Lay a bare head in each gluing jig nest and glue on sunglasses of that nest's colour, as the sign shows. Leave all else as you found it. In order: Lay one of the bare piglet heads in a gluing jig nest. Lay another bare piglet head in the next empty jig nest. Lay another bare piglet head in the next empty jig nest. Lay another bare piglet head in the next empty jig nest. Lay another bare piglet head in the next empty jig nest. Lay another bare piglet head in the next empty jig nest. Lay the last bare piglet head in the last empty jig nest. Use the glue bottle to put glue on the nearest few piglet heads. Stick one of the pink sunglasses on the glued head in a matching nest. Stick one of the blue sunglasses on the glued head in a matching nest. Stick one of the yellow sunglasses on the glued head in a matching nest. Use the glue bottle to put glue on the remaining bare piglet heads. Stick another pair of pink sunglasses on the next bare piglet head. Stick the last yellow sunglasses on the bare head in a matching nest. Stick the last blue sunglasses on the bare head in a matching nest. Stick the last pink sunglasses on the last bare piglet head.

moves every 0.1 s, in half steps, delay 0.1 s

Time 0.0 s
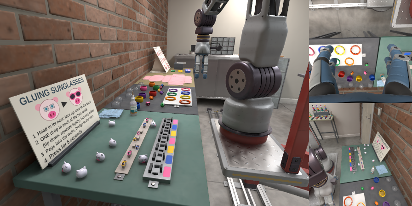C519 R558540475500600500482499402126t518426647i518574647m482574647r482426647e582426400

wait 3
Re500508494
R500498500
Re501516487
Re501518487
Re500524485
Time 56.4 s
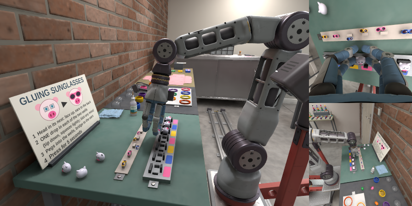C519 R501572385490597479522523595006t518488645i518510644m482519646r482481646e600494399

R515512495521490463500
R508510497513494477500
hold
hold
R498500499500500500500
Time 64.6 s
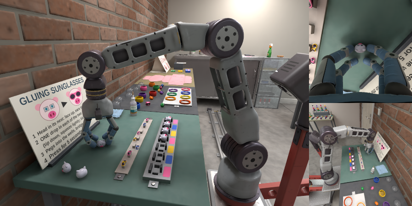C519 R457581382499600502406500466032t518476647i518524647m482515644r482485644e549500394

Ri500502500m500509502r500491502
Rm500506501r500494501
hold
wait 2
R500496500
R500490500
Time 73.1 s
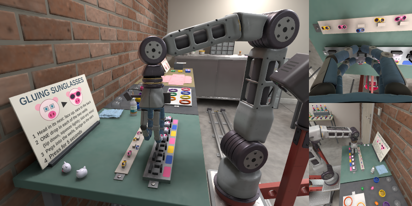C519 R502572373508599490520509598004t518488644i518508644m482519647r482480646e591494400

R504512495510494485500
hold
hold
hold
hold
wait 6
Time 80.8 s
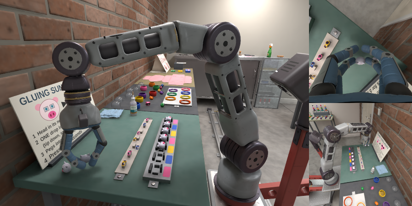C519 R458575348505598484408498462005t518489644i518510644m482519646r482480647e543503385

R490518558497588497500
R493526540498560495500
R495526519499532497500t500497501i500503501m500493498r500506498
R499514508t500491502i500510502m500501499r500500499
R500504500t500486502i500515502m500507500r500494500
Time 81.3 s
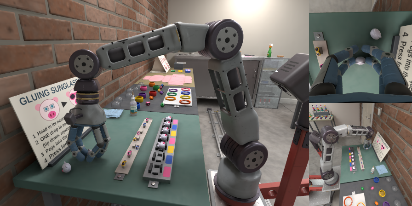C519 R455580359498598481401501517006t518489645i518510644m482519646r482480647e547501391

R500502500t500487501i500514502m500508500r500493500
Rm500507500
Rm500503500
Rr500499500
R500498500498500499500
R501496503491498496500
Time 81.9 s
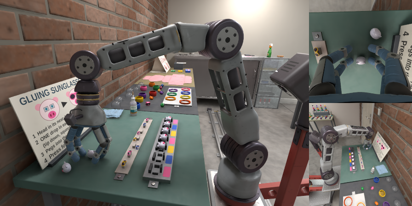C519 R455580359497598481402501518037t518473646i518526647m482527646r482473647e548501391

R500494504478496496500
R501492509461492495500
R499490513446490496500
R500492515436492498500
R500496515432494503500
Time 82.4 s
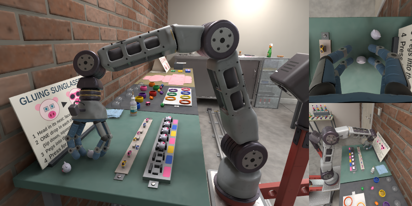C519 R455579360502593463401507513038t518473646i518527647m482527646r482473647e546501395

R500498515432498508500
R500500515434502510500
R503502514434508515500
R504506512436514515500
R504508512441520518500
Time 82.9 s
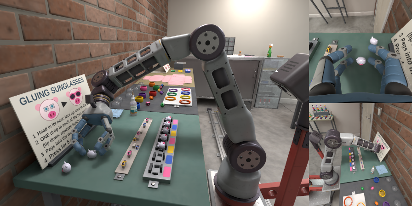C519 R455577363498553415400507507038t518473646i518527647m482527646r482473647e542503405

R503508510453520516500t500502500i500497500m500498500r500503500
R502508505473512509500t500506500i500494500m500494500r500506500
R502506501490504503500t500509500i500490500m500491500r500509500
Rt500510500i500495500m500490500r500510500
R500500500t500504500i500495500m500496500r500505500
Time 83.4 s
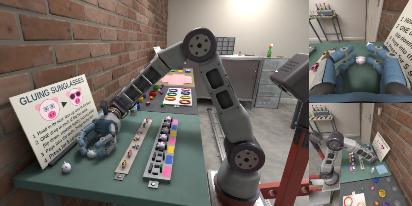C519 R456577364483522404402501518031t518477646i518523647m482524646r482476647e539505409

Rt500501500i500498500m500499500r500501500
Rt500501499i500494498m500494498r500506497
Rt500505498i500491497m500490497r500510496
Rr500510496
Rm500490497
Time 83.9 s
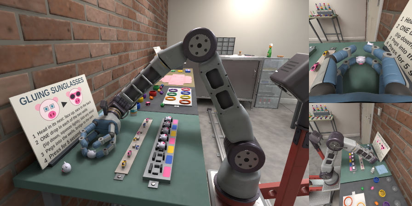C519 R456578364483521404402501518013t518485645i518514645m482520647r482481646e539505409

hold
Rt500499500i500502500m500492497r500507498
R500496500t500499500i500501500m500491497r500509497
R500490500t500499500i500500499m500490497
R505470498503498493500t500501500i500499500
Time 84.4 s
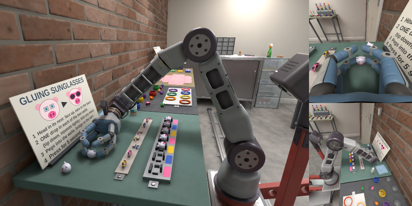C519 R456577364483522404402501518008t518487645i518510644m482520647r482481646e539505409

R514454497507498481500i500499500
R532454491519498458500
R544466487530500435500
R552478484540504421500
R553486486544512421500
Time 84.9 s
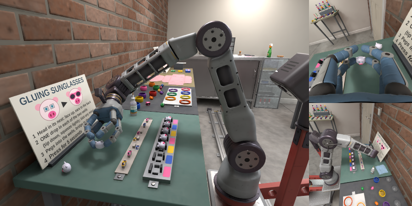C519 R463569363494540409407531519006t518488645i518509644m482520647r482481646e548501406

R553494485549520425500
R555496485551528430500
R556500488555534436500
R558500489560540442500
R560504489561546449500
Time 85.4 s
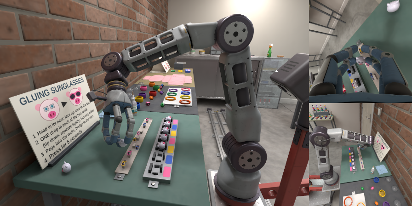C519 R476568360512571431441561553005t518488645i518509644m482520647r482481646e559497400

R562504490564550457500
R563506493565554466500
R563508493565556476500
R564512495563556486500
R558516495559550493500
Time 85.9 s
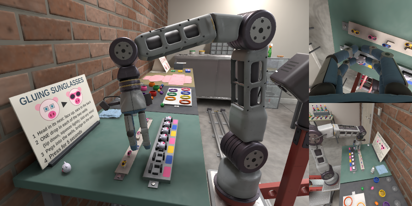C519 R494571359518595476498525597005t518488645i518509644m482520647r482481646e572494396

R540516496541534495500
R519516497521518495500
hold
hold
R500500500
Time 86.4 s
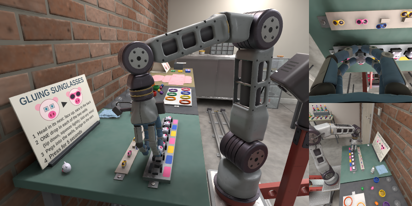C519 R501574360518598497518500598005t518488645i518509644m482520647r482481646e576494395

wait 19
R500506500
R500514500502500501500
R500520500
R500518500503500499500
R500514500t500497501i500503501m500494498r500506498
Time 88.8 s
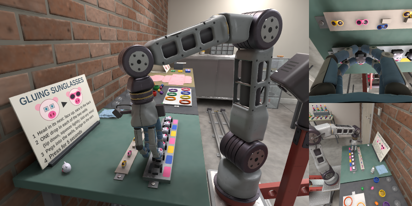C519 R501577360518598497518499598005t518488645i518509644m482520647r482481646e575494395

R500508500t500493501i500509502m500499499r500500499
Rt500490502i500513503m500503500r500496500
Rt500492501i500511502m500503500r500496500
Ri500507501m500503500r500496501
Rr500498500
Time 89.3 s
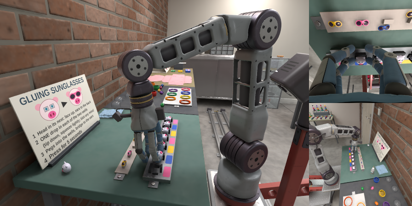C519 R501578360519598498518498598025t518479646i518520646m482522647r482478646e575494394

hold
hold
R500496500
R492486499499496502500t500496500i500504500m500503500r500497500
R480472496499490504500
R449470493498478506500
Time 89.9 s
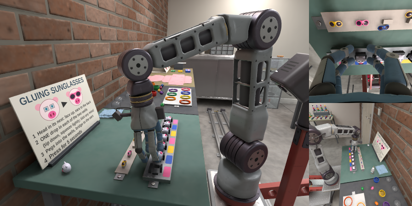C519 R500577360518598498518499598032t518476646i518524647m482524647r482476646e575494394

R411478486494462509500
R381490481494450510500
R371494479496446511500
R371498479497446512500
R370502481497444512500
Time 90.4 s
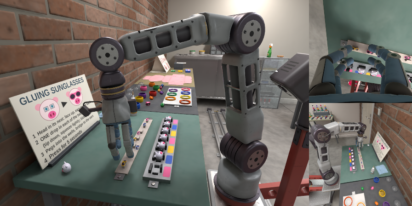C519 R481572356513599499489503599038t518473646i518527647m482527647r482473646e558498389

R380508483497448512500
R396512485500456511500
R427510488501470509500
R458510492500482504500
R482506497
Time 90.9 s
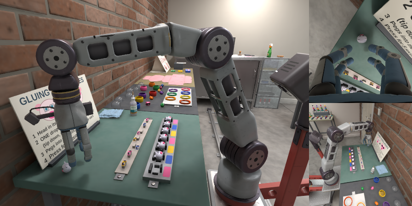C519 R450574351504600501446501584038t518473646i518527647m482527647r482473646e537507382

hold
hold
hold
hold
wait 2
R500508500
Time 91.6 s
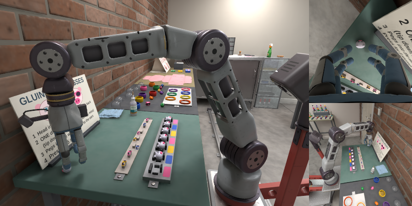C519 R448575351503600501444501583038t518473646i518527647m482527647r482473646e535508381

R500518500
R502528501
R502528501t500501500i500498500m500498500r500501500
R500520500t500504500i500495500m500495500r500505500
R500512500t500508500i500491500m500492500r500508500
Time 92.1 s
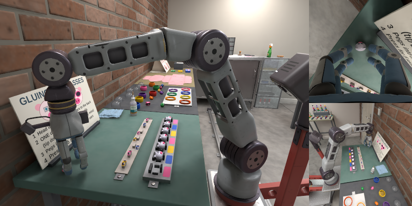C519 R448580351503600501444501583037t518474646i518526647m482526647r482474646e535508381

Rt500510500i500490500m500490500r500510500
R500502500t500504500i500495500m500495500r500504500
Rt500499500i500500499m500495500r500505500
Rt500503499i500494498m500497499r500503499
Rt500508497i500489496m500492497r500507497
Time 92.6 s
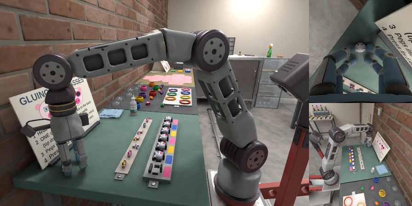C519 R448581351503600501444501583025t518479647i518520647m482517647r482482646e535508381

R500498500r500507497
R500496500
R501486503500492500500t500507498
R504472506499482502500r500501500
R507470514499458504500
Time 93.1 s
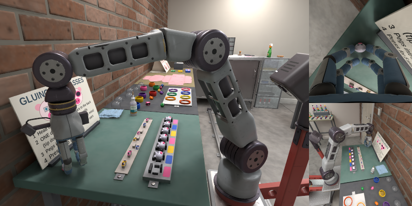C519 R448579351503600501441501581023t518481646i518519646m482509644r482490643e535508381

R513480522499428504500
R515494527501406503500
R517498528501398503500
R515504527502398501500
R514508525503396499500
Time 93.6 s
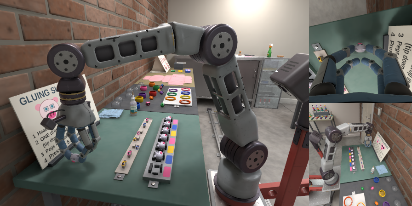C519 R451576356499600501406499533023t518481646i518519646m482509644r482491644e541504384

R510518519503410497500
R506524511503436497500
R504524506503464499500t500504499i500495499
R502516501501484498500t500499500i500499500
Ri500501500m500501500r500499500
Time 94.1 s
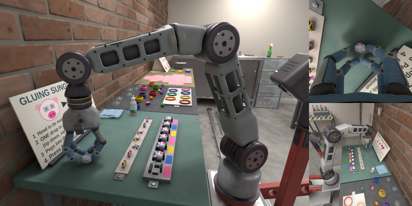C519 R453580360499600502405500469023t518480646i518519646m482509644r482491644e543503386

Rt500499500
Ri500501500m500502500r500498500
Rt500499500i500501500m500502500r500498500
Rt500495500i500505500m500506501r500494501
Rt500493500i500507500m500513502r500487502
Rt500495500i500505500m500513502r500487502
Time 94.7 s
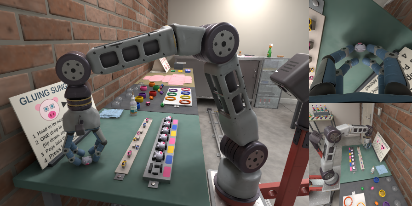C519 R453581360500600502406501467032t518476647i518523647m482513644r482486644e543503386

Rt500499500m500511502r500490502
Rr500494501
hold
hold
R500496500m500501500
R500490500499500502500
